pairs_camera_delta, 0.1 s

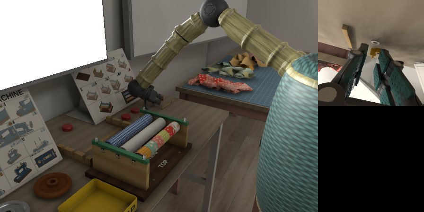R -14 -37 1571, 39 20 90, -87 -23 43, 22. Base. Camera 1394, 4 -91 -41

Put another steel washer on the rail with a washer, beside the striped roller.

position x=+1 y=+4 z=+3
